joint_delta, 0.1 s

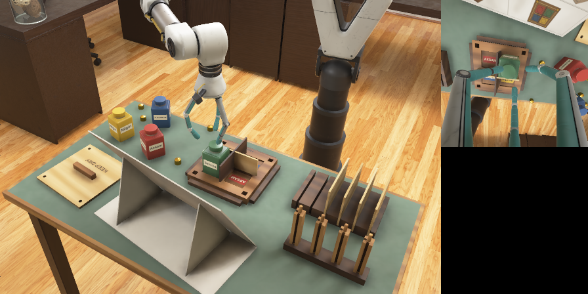R joints 71 69 -80 116 -100 87 -14, 398 -274 951, -1 -1 -100, -48 -88 2, 59, tips 0 -36 199, 31 18 199, -31 18 200. Torso joints 436. Base. Camera 1285 149 1691, -71 -32 -62, -41 91 0

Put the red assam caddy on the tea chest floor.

R495597515479529482383501t500500500i500500500m500500500 B500500500
